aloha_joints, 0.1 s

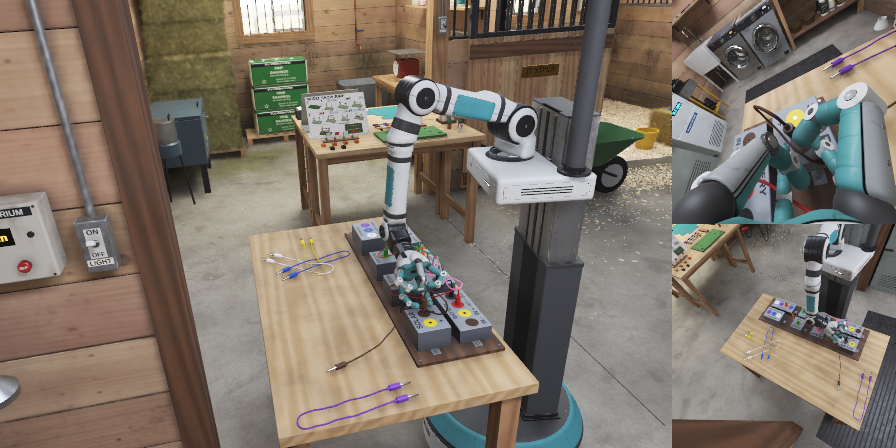R joints -19 64 111 92 66 -1, 389 359 115, -23 88 -40, 22 -36 -91, 49, tips 0 28 99, 26 -8 108, 20 28 147, -20 28 146, -25 -9 108. Torso joints 882. Base. Camera 627 1520 891, 0 -91 -42, -100 3 -5
[-0.336, 1.116, 1.938, 1.611, 1.152, -0.026, 0.31, 0.000, 0.028, 0.099, 0.026, -0.008, 0.108, 0.020, 0.028, 0.147, -0.020, 0.028, 0.146, -0.025, -0.009, 0.108, 0.882, 0.000, 0.000, 0.000]

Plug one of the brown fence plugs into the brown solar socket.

[-0.372, 1.006, 1.991, 1.572, 1.024, 0.013, 0.31, 0.000, 0.028, 0.099, 0.026, -0.008, 0.108, 0.021, 0.028, 0.147, -0.019, 0.027, 0.146, -0.025, -0.009, 0.108, 0.882, 0.000, 0.000, 0.000]
